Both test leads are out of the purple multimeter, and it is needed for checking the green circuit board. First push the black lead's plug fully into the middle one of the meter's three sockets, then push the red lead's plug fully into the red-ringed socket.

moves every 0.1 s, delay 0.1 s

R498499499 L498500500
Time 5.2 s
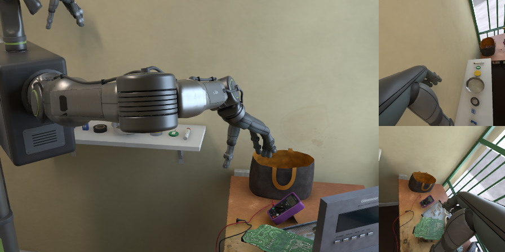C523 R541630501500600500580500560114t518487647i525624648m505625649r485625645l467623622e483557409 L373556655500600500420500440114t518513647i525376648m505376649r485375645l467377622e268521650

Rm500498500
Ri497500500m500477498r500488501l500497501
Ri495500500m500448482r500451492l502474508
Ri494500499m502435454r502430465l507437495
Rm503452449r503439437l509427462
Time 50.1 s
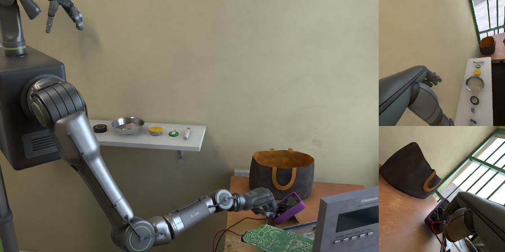C523 R576714552559580512570442542000t510555644i520567650m508553575r488551566l474550560e460684480 L371560655500600500420500440114t518513647i525376648m505376649r485375645l467377622e268524649

hold
R501506497500500501500t511524489i506465482
R500500498t511521491i505467484
R499498499t511519492i505469486
R499496499t511519493i505471487
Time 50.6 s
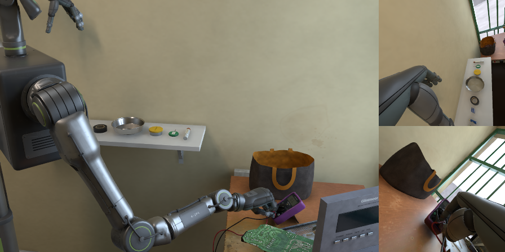C523 R576713552560579512569442542000t510554644i520567650m508553575r488551566l474550560e460684480 L372560655500600500420500440114t518513647i525376648m505376649r485375645l467377622e268524649

R498496498t511518493i504473488
R498495498t511519493
hold
Rt511519493i505475489
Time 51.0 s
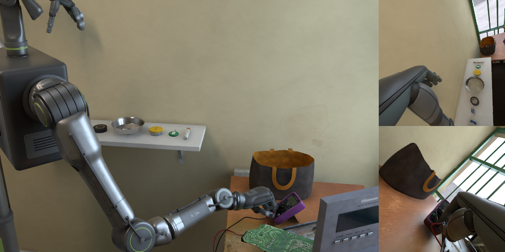C523 R576712551559580512570442542000t509551645i519566649m508553575r488551566l474550560e460684480 L373560655500600500420500440114t518513647i525376648m505376649r485375645l467377622e268525650

hold
hold
R493499501
R487499503
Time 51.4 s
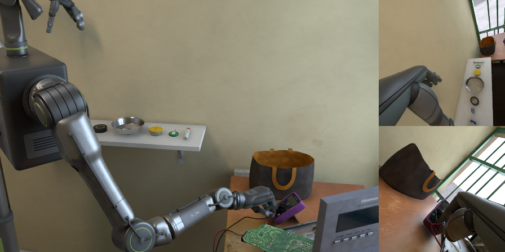C523 R576712551559580512570443542000t509551645i519565649m508553575r488551566l474550560e460684479 L372560655500600500420500440114t518513647i525376648m505376649r485375645l467377622e268525650

R482502511500501500500
R482504519500503500500
R487504529499509502500
R494502535499514504500
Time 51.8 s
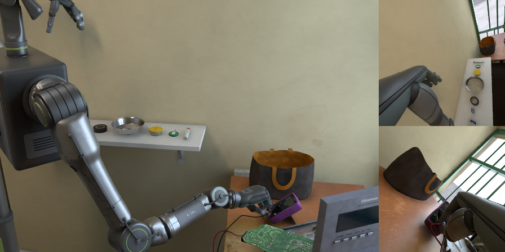C523 R572712554559580511570442542000t509551645i519565649m508553575r488551566l474550560e456686482 L372560655500600500420500440114t518513647i525376648m505376649r485375645l467377622e268525650

R501500539499519505500
R507499539499521506500
R511499537499522506500
R513501534498522505500
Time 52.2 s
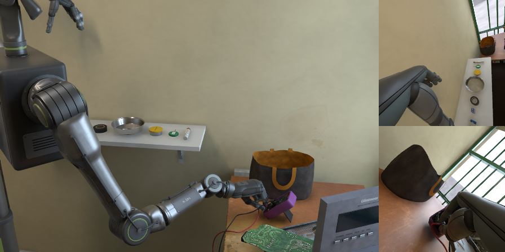C523 R570713564556583500579446529000t509551645i519565649m508553575r488551566l474550560e456686499 L372560655500600500420500440114t518513647i525376648m505376649r485375645l467377622e268525649

R515506531498521505500
R516510528498520505500
R516513522499516504500t511519493i505477490
R514513516499511503500
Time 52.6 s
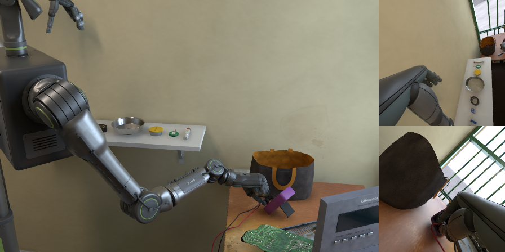C523 R574713573551585488586451513000t509551645i519565649m508553575r488551566l474550560e462679518 L372560655500600500420500440114t518513647i525376648m505376649r485375645l467377622e268525649

R510508508
R505503503500503500500
hold
hold
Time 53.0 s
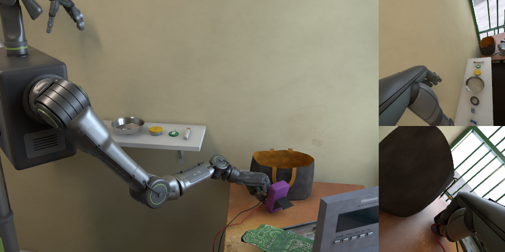C523 R577717578546587481588453503000t509551645i519565649m508553575r488551566l474550560e467674526 L372560655500600500420500440114t518513647i525376648m505376649r485375645l467377622e268525649

R501502499
hold
hold
hold
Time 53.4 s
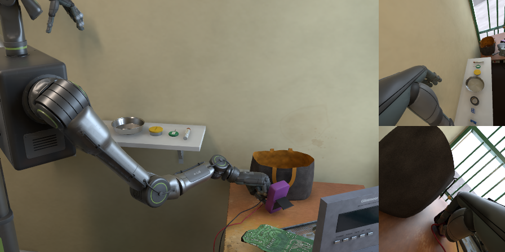C523 R577717578547586480588453503000t509551645i519565649m508553575r488551566l474550560e468673527 L372560655500600500420500440114t518513647i525376648m505376649r485375645l467377622e268525649

hold
hold
R501501498
R501499496
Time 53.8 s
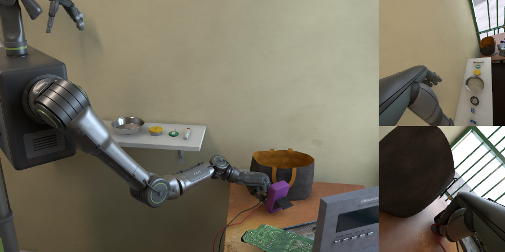C523 R577717578547586480588453503000t509551645i519565649m508553575r488551566l474550560e468673527 L372560655500600500420500440114t518513647i525376648m505376649r485375645l467377622e268525649

R501497495
R502494494
R503492493
R503490493
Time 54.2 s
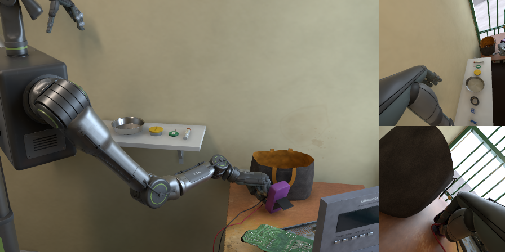C523 R578716578546587481588453503000t509551645i519565649m508553575r488551566l474550560e468674526 L372560655500600500420500440114t518513647i525376648m505376649r485375645l467377622e268525649

R504490493
R504491493
R504491494
R504492494
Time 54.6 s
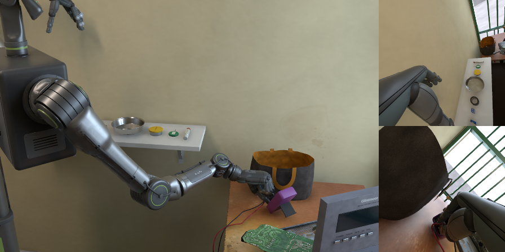C523 R579713576546587481588453503000t509551646i519565649m508553575r488551566l474550560e468674524 L372560655500600500420500440114t518513647i525376648m505376649r485375645l467377622e268525649

R503491495
R503491496500500500500
R502490497
R501491497
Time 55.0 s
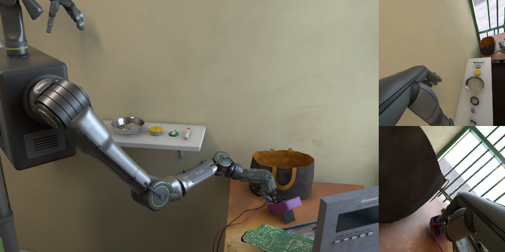C523 R580711574546587481588453503000t509551645i519565649m508553575r488551566l474550560e469674523 L372560655500600500420500440114t518513647i525376648m505376649r485375645l467377622e268525650

hold
R500496498
hold
hold
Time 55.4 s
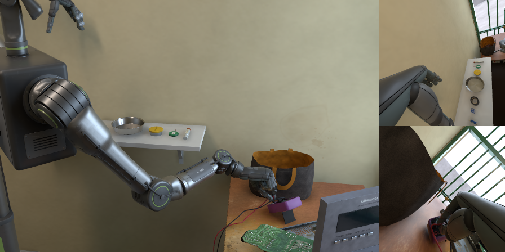C523 R580709574546587481589454503000t509551645i519565649m508553575r488551566l474550560e470674523 L372560655500600500420500440114t518513647i525376648m505376649r485375645l467377622e267525650

R499494499
R498490499
R496486500
R494485501
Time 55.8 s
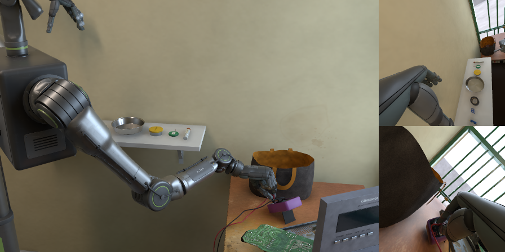C523 R580707574546587481588453502000t509551645i519565649m508553575r488551566l474550560e469674523 L372560655500600500420500440114t518513647i525376648m505376649r485375645l467377622e268525650

R490486503
R486490506
R483495507
R482500508
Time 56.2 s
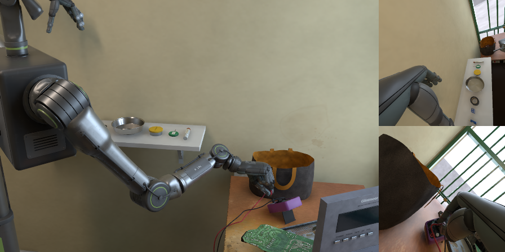C523 R577703575546587481588453503000t509551645i519565649m508553575r488551566l474550560e468675523 L372560655500600500420500440114t518513647i525376648m505376649r485375645l467377622e268525650

R486501505
hold
hold
hold
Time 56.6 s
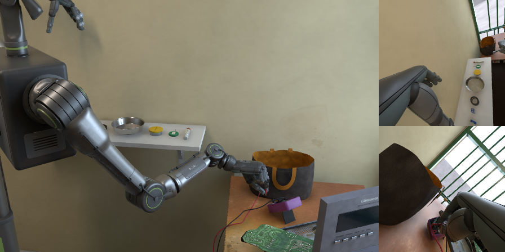C523 R573704577546587481588453503000t509551645i519565649m508553575r488551566l474550560e464676524 L372560655500600500420500440114t518513647i525376648m505376649r485375645l467377622e268525649

hold
R495507501500500502500
R490515503501501504500
R486525505501501506500
R485530505501501508500
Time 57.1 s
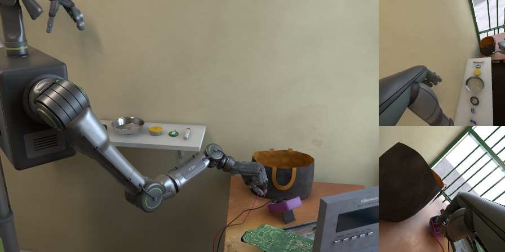C523 R571706578544588481590456502000t509551645i519565649m508553575r488551566l474550560e463676525 L372560655500600500420500440114t518513647i525376648m505376649r485375645l467377622e268525650

R487532504501501507500
R490529504500501506500
R493524502
R495517501
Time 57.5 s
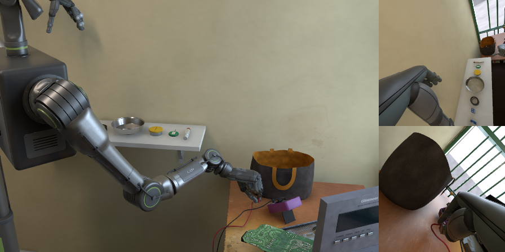C523 R567716579537591481593462501000t509551645i519565649m508553575r488551566l474550560e462677527 L372560655500600500420500440114t518513647i525376648m505376649r485375645l467377622e268525649

R497510500
Rt508515495i503482493
R499501499501500500500t503505499i501494498
Rt500499500i500501500
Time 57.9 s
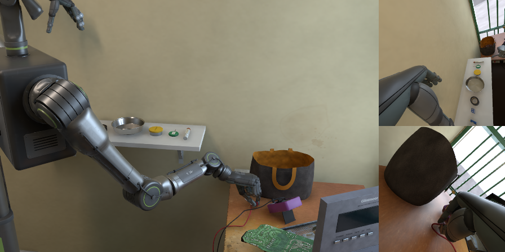C523 R566720580536591480593463501000t509550646i519565649m508553575r488551566l474550560e461676527 L372560655500600500420500440114t518513647i525376648m505376649r485375645l467377622e268525649

R500500498
Rt501499500
Rt501499500i500500499
Rt501498500i500502499
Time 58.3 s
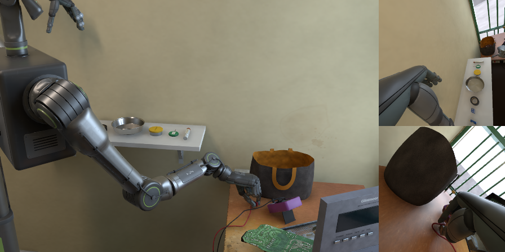C523 R566720580536591481593463501000t508548646i519567650m508553575r488551566l474550560e461677527 L372560655500600500420500440114t518513647i525376648m505376649r485375645l467377622e268525649

Rt501498500
Rt501498500i499502500
Rt501499500m500500501r500500501
Rt504498501m500501504r500499502l500499502
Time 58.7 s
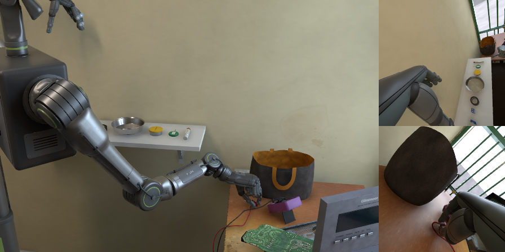C523 R566720580536591481593463501000t509546646i519569649m508553575r488551566l474550560e461677527 L372560655500600500420500440114t518513647i525376648m505376649r485375645l467377622e268525649

Rt506497502m500500506r500497507l501497506
Rt507497502m500498510r500498505l500498504
Rt506496502
Rt506496501r500500502l500500502
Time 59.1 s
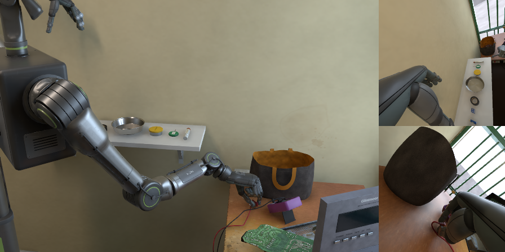C523 R566720580536591481593463501000t514545647i519569649m508552583r488549572l474547565e461677527 L372560655500600500420500440114t518513647i525376648m505376649r485375645l467377622e268525649

Rt505496501r500500502
R499500499t505491501i500504500m499500501r500500504
R499498499t505486501i499507500m499500502l501500502
R499495499t505481501i499510500
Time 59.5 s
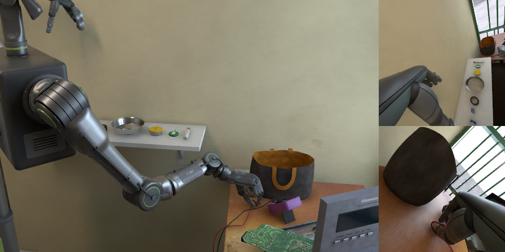C523 R566720580536591481593463501000t517544647i519570649m508551586r489549574l474547567e461676527 L372560655500600500420500440114t518513647i525376648m505376649r485375645l467377622e268525649

R498491499t503477501i499512500r500500502l500500502
R498486499t502475500i499512500m500500501l500500502
R499479499t501476499i500512500r500499502
R501472498499498500500t499481499i500511500
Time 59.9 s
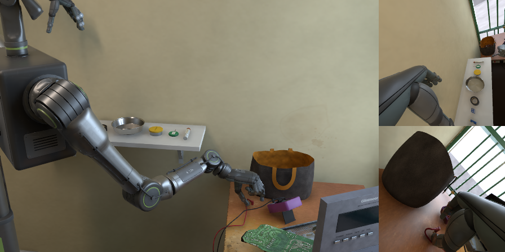C523 R566717580536591481593463501027t521523648i518583649m507552588r489549577l474547569e461677527 L372560655500600500420500440114t518513647i525376648m505376649r485375645l467377622e268525649

R503468496497495502500t497495500i500511500l501499501
R506467494495492503500t497500501i500511500
R508468491494489505500t498500501i500511500
R512470489493487505500t499495501i500511500
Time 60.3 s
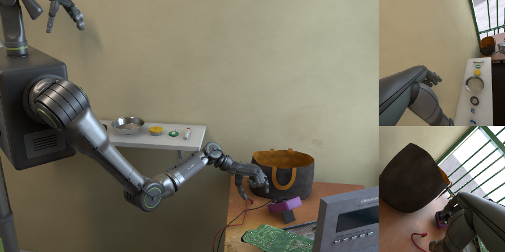C523 R567708579536591480593464505048t519508647i518597649m507552588r489548578l475546571e462677526 L372560655500600500420500440114t518513647i525376648m505376649r485375645l467377622e268525649

R515472486492485506500t499493500i500510500
R518475485492484506500
R520478482492484507500t500497500
R522482480491484507500
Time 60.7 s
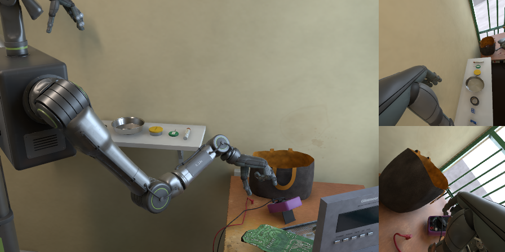C523 R571700576534591477593471522060t518502648i518609649m507552588r489548579l475546571e469675521 L372560655500600500420500440114t518513647i525376648m505376649r485375645l467377622e268525649

R524485479491484507500
R525489479492484506500
R525493478492484506500
R525498478493486506500
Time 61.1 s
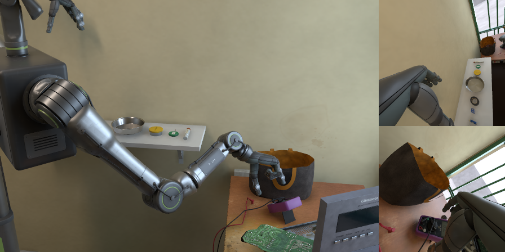C523 R579695569531591473589482543062t518501648i518610649m507552588r489548579l475546571e479670514 L372560655500600500420500440114t518513647i525376648m505376649r485375645l467377622e268525650

R525502478494487505500
R524504479496491504500
R522506481498494502500
R516505485
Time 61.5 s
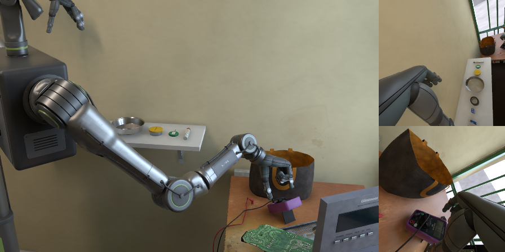C523 R587695563530591471583490555062t518501648i518610649m507552588r489548579l475546571e487666508 L373560655500600500420500440114t518513647i525376648m505376649r485375645l467377622e268525650

R509504490
hold
hold
hold
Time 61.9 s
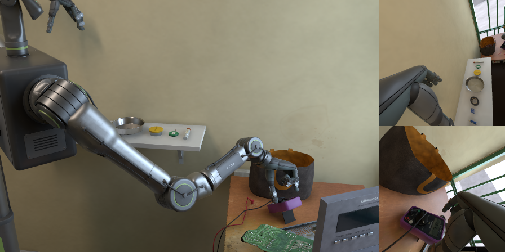C523 R590697560530591471582491556062t518501648i518610649m507552588r489548579l475546571e490664505 L373560655500600500420500440114t518513647i525376648m505376649r485375645l467377622e267525650

hold
R502506498
R505512496
R507518494
R508520493t500502500i500497500
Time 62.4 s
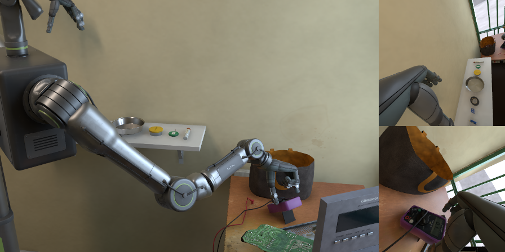C523 R591699559530591471582490556062t518501648i518610649m507552588r489548579l475546571e490664505 L372560655500600500420500440114t518513647i525376648m505376649r485375645l467377622e268525650

R507518494t500503500
R505515494t500508501i500492501m500500498r500500498l500500499
R503510496t500503500i500499500m500501500r499500500l500500501
Rm500500501
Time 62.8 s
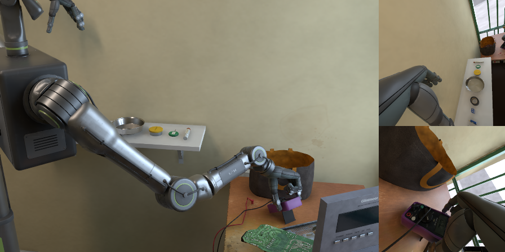C523 R594705558530591471582491556055t518505648i518605650m507552587r489548578l475546570e490663505 L373560655500600500420500440114t518513647i525376648m505376649r485375645l467377622e268525650

Rm500500501r500500501l500500501
Ri500501500
hold
Rt500504500i500496500
Rt500505500i500495500
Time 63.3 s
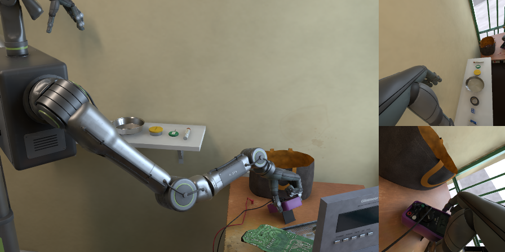C523 R594706557530591471582490556056t518505648i518607649m507552588r488548579l475546571e490663505 L372560655500600500420500440114t518513647i525376648m505376649r485375645l467377622e267525650

Rt500505500i500495500
Rt499500500i500495500
Rt500499500i500495500
Ri500495500
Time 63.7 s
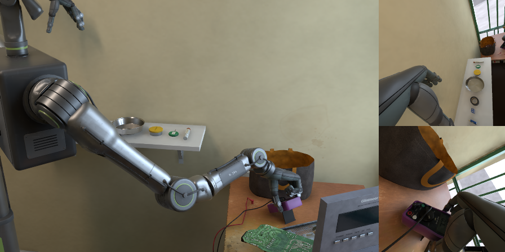C523 R594706557530591471582490556051t518507648i518600649m507552588r488548579l475546571e490663505 L372560655500600500420500440114t518513647i525376648m505376649r485375645l467377622e268525650

Ri500495500
Rt500505500i500497500
Rt500511500i500493500m500500497r500500498l500501498
Rt500517500i501487499m500500496r500500496l501500497
Rt500517500i501486499l501501497
Rt501517499i502484498m500500496r500500496l501501497
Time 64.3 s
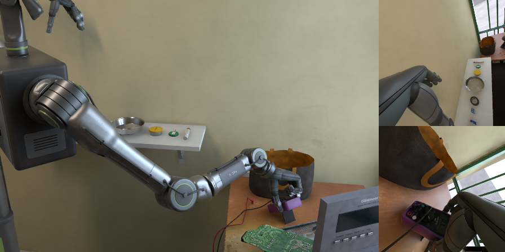C523 R594706557530591471582490556049t518508648i518597649m507552586r488548577l475547570e490663505 L372560655500600500420500440114t518513647i525376648m505376649r485375645l467377622e267525650

Rm500500496r500500497l501501497
Rr500500497l500500497
Rm500500496r500500497l500500497
hold
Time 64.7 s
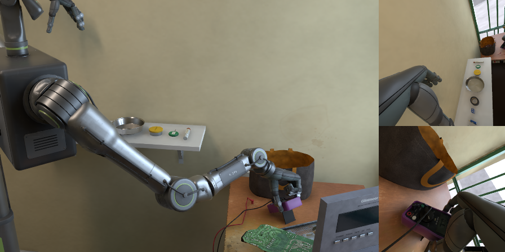C523 R594706557530591471582490556048t518509648i518597649m507552581r489548573l475548566e490663505 L373560655500600500420500440114t518513647i525376648m505376649r485375645l467377622e268525650

Rm501500496r500501497l500501497
R500499499500497500500
R501498498500491500500m500501497r499501497l500501498
R501498498500485500500
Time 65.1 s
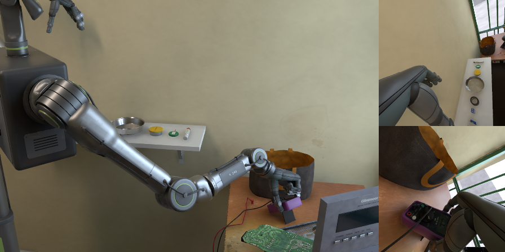C523 R594706557531591472581491558048t518509648i519597649m508552577r489548569l474548562e490663505 L373560655500600500420500440114t518513647i525376648m505376649r485375645l467377622e268525650

R502498497500481500500
R502499496500479500500m500501499r500502499l500501499
R502499496500477500500
R502499497500476500500
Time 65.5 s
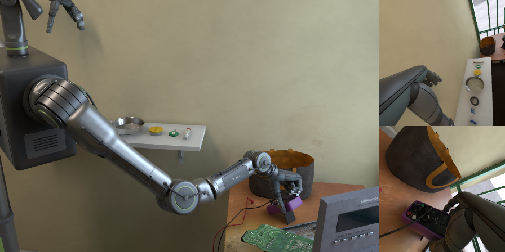C523 R595706557536591478568491572049t519509648i519597649m507553575r488549567l474549561e491663500 L372560655500600500420500440114t518513647i525376648m505376649r485375645l467377622e268525650

R502499497501475500500
R502499497501474500500
R501499497501474500500
R501499497501474500500
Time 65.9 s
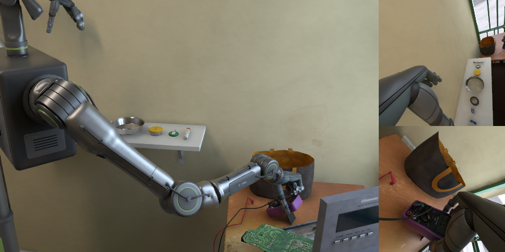C523 R596706557540591486550491586049t519509648i518597649m508554575r488550567l474550561e494661494 L373560655500600500420500440114t518513647i525376648m505376649r485375645l467377622e268525650

R501499497501474500500
R501499498501474501500
R501499498500475501500
R500499498500477501500
